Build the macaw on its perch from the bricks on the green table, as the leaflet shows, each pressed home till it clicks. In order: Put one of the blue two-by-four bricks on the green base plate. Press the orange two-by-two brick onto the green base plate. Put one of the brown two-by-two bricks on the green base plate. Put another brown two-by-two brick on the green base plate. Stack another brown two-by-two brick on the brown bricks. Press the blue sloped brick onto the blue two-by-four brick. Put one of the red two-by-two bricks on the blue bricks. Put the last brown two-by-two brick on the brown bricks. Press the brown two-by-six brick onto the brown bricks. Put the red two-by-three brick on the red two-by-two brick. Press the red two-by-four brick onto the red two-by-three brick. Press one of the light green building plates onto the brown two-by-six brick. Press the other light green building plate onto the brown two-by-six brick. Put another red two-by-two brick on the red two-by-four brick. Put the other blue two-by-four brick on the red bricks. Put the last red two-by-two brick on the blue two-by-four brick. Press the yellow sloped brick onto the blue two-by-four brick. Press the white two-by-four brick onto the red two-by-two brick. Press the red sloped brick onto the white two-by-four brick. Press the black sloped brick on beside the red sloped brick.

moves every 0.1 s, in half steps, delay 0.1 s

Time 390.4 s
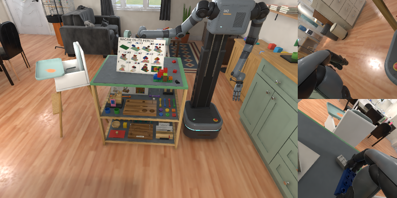C536 R459649665500600500401500517057t516510624i527584625m506585624r487542557e573601656 L724744601514597481553509584096t517513622i529394623m506393625r482393621e737612644

R498382522498472499500
R496382514498468499500
R491384492500466500500
R484390469500466500500t504533493r500501500
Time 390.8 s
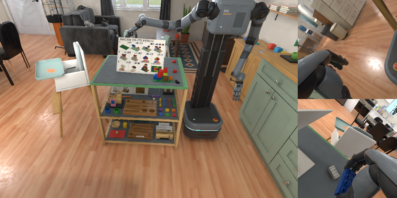C536 R459624669500600500400500496057t516510624i527584625m506584624r487542557e572591666 L725744601514597481553509584096t517513622i529394623m506393625r482393621e737612644

R478410441498466499500
R474426420498462499500
R480440407500462500500
R491448402500462500500
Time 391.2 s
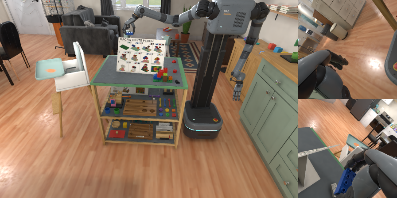C536 R454606655500600500405500469057t517511624i527584625m506584624r486543556e565581668 L724744601514597481553509584096t517513622i529394623m506393625r482393621e737612644

R512452401498462499500
R533452405498460499500
R553452413500460500500e499504497
R568456422500460500500e503524488
